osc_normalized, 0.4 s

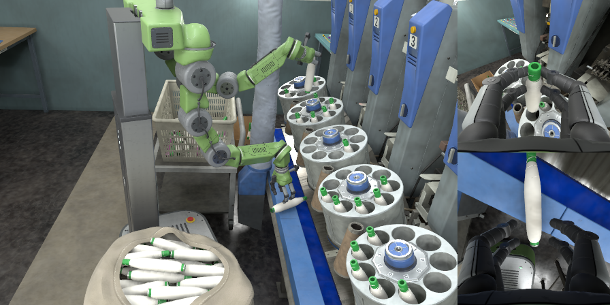R 505 -170 540, 17 3 -98, 15 -99 0, 52, tips 18 -34 146, 18 34 146, -18 35 146, -18 -33 146. L 735 95 1088, 78 51 -35, 54 -84 -2, 12, tips 18 14 145, 18 -13 144, -18 -19 146, -18 19 146. Base. Camera -262 -1367 1566, 33 80 -50, 93 -36 3

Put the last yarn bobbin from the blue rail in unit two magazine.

[0.059, 0.008, -0.335, 0.001, 0.001, 0.013, 0.16, 0.000, 0.000, 0.000, 0.000, 0.000, 0.000, 0.000, 0.000, 0.000, 0.000, 0.000, 0.000, 0.001, 0.039, -0.421, -0.012, -0.023, 0.000, 1.00, 0.000, 0.000, 0.000, 0.000, 0.000, 0.000, 0.000, 0.000, 0.000, 0.000, 0.000, 0.000, 0.000, 0.000, 0.000]
